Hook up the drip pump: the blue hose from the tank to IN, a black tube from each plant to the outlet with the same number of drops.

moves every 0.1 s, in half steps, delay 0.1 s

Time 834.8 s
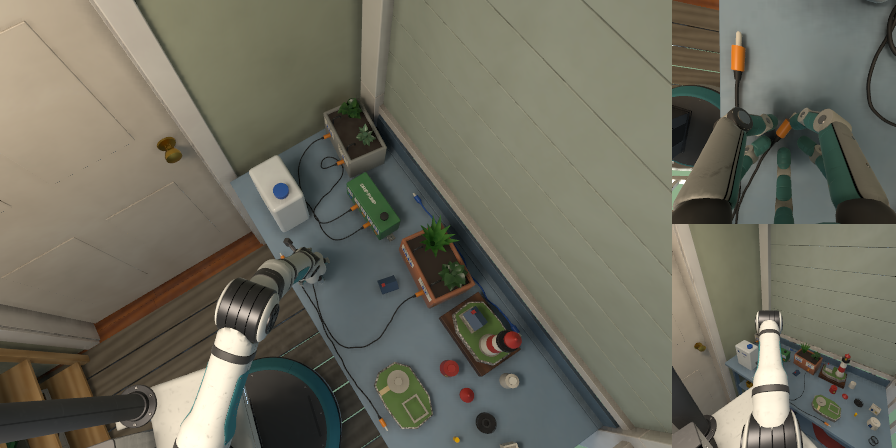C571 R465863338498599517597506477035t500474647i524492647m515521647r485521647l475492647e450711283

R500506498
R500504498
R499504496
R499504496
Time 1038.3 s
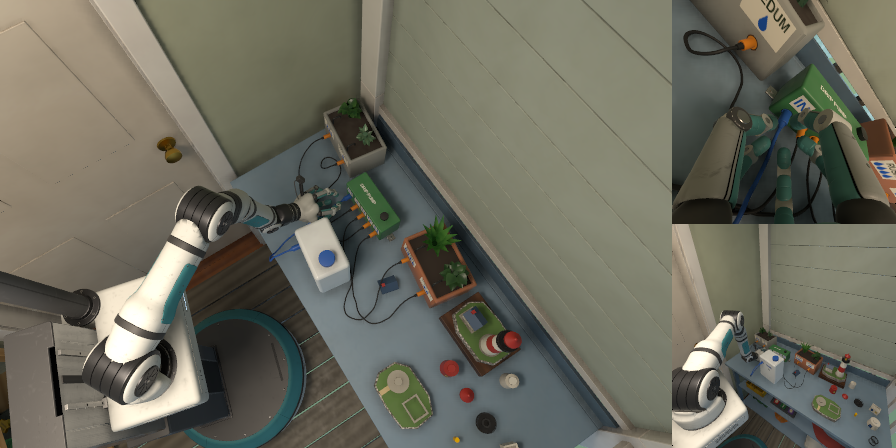C571 R482852394576549543544510411035t500474646i524492647m515521647r485521647l476492647e419725336

R500420502503498505500
R499402506503496510500
R501388508504496513500
R501386508506496513500
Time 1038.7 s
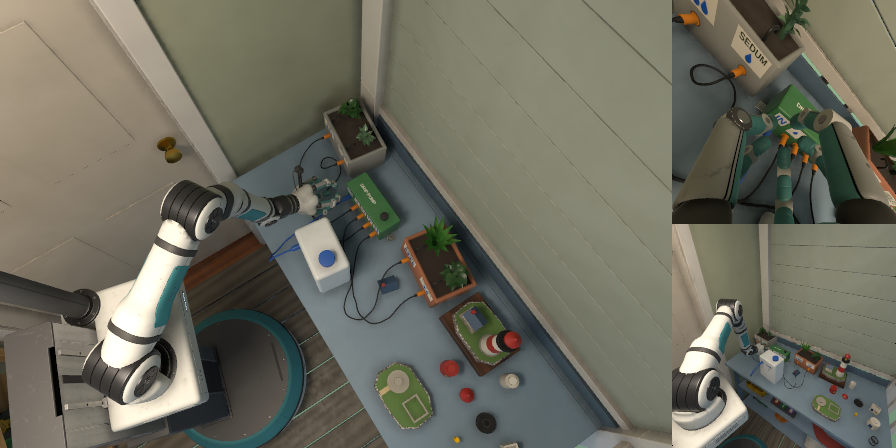C571 R482832396572553546545515412035t500474646i524492647m515521647r485521647l476492647e418705330

R508386501506496513500
R518390488506498513500
R535404465504504513500
R553422441502508512500
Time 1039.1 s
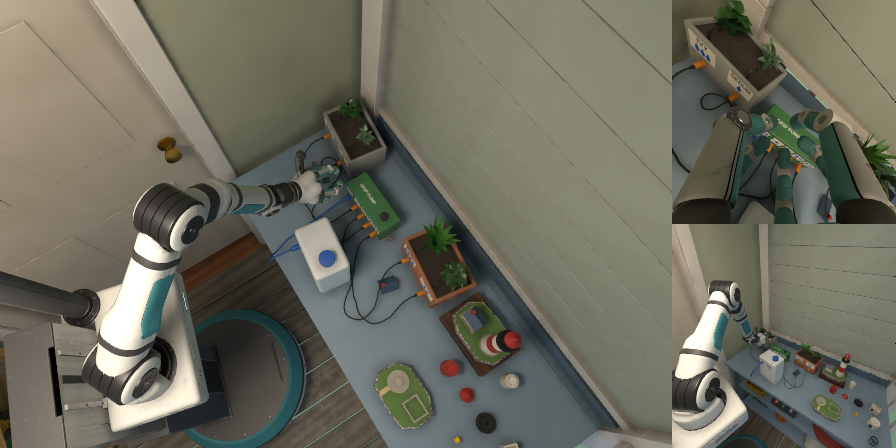C571 R486809393566558548544523413035t500474646i524492647m515521647r485521647l475492647e417686318

R562446424502510514500
R563466414500512516500
R560480406496514516500
R557486401496514516500
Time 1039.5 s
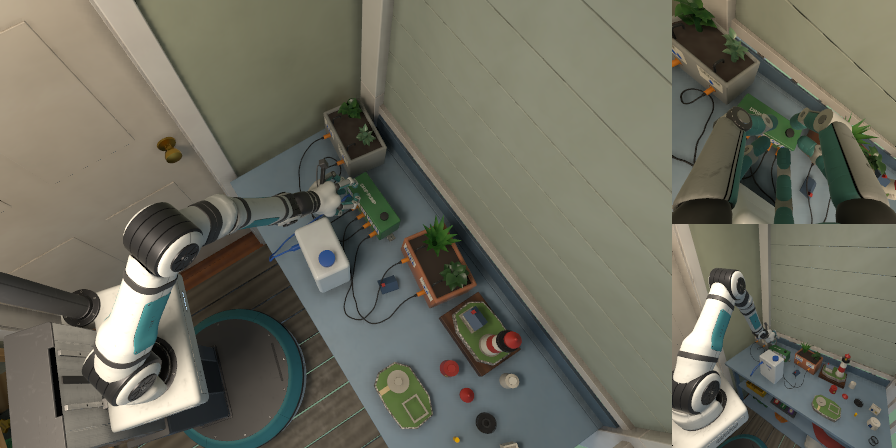C571 R500801375563565542533527410035t500474646i524492647m515521647r485521647l475492647e421676304

R549496398495514518500
R546500395495516520500
R542506395495516520500
R538508392495516518500
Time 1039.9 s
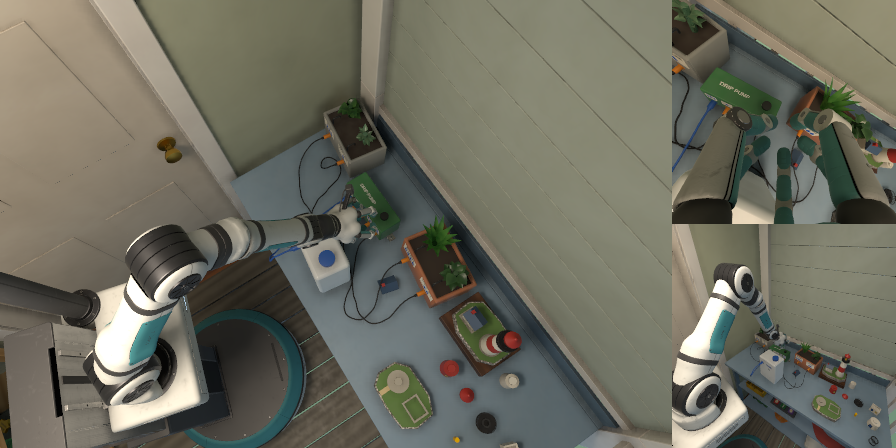C571 R509801355558574535521528406035t500474646i524492647m515521647r485521647l476492647e425673296

R534516392495516520500
R526524389495516523500
R502550377493514531500
R476576371492514539500
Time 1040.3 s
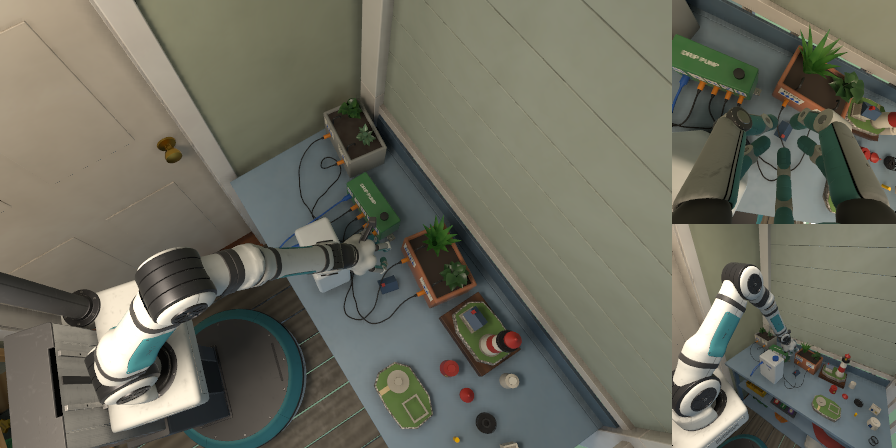C571 R515808328545586524503526403035t500474646i524492647m515521647r485521647l476492647e432673285

R454588396492508539500
R441588431493504537500
R438590455495500538500
R442594465495498536500
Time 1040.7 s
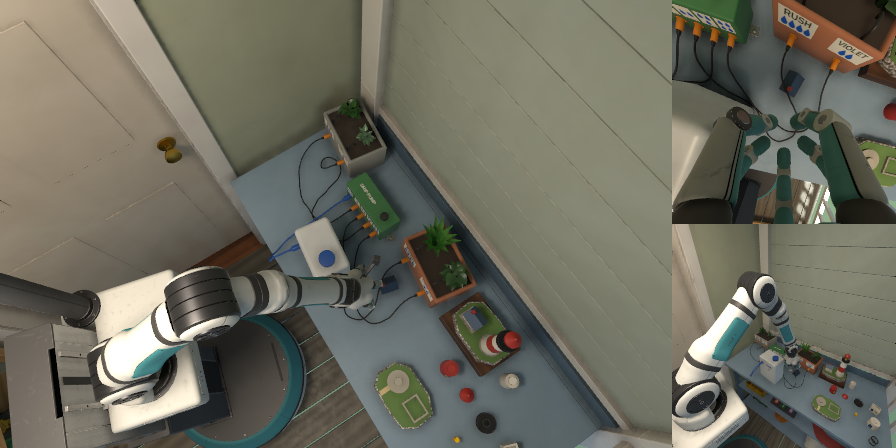C571 R504825312522596519493521402035t500474646i524492647m515521647r485521647l476492647e439678281

R458598482495496532500
R472602498496496530500
R485594506497496524500
R493580505498496516500
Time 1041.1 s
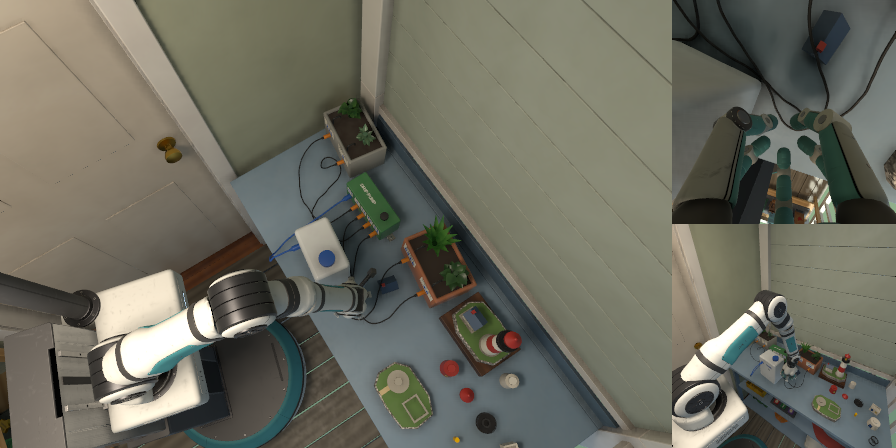C571 R495848310498599516491515402035t500474646i524492647m515521647r485521647l475492647e451693283

R496560501499498510500
R498544498
R500522498
hold
